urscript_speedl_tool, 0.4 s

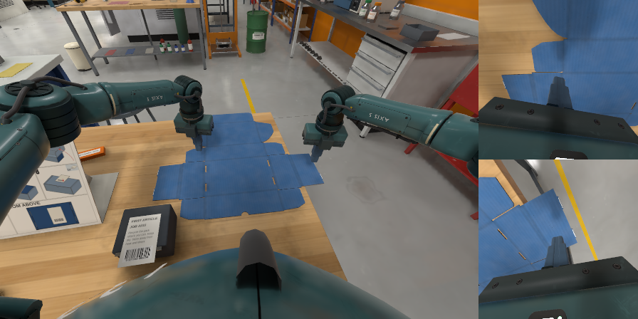R 247 459 437, 0 100 0, 99 -1 -12, 0. L -140 459 489, -1 100 -1, 99 0 -12, 0. Base. Head 4 47. Camera 530, 0 73 68, 100 0 0

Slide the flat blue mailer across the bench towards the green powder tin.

speedl(in_tool([0.028, 0.017, -0.003, -0.01, -0.01, 0.01]), a=5) # right
rq_move(255) # right
speedl(in_tool([0.017, -0.020, -0.002, 0.00, 0.00, 0.00]), a=5) # left
rq_move(255) # left
set_base([0.000, 0.000, 0.000])
set_head([0.00, 0.00])
